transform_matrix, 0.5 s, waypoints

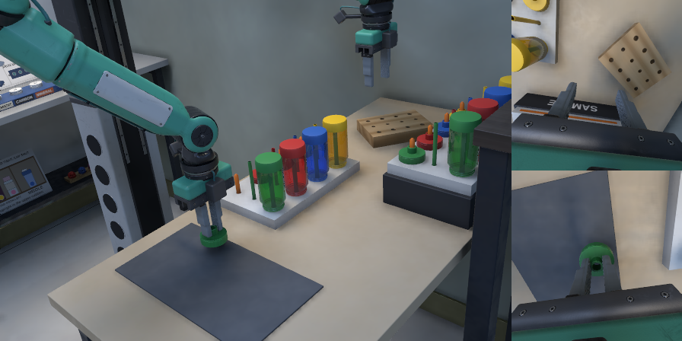R 484 -244 57, 1 0 -100, 9 100 0, 18. L 560 297 197, 0 1 -100, 8 100 1, 60. Base. Camera 1153 -837 626, -60 66 -46, 78 62 -11
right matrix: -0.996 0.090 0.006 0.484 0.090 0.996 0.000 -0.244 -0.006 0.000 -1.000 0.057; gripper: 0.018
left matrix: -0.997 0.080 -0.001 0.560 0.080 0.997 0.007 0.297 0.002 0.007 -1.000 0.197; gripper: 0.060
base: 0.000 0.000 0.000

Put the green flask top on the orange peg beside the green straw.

right matrix: -0.997 0.080 0.005 0.406 0.080 0.997 -0.002 -0.081 -0.005 -0.002 -1.000 0.114; gripper: 0.000
left matrix: -0.997 0.080 -0.001 0.560 0.080 0.997 0.007 0.298 0.001 0.007 -1.000 0.196
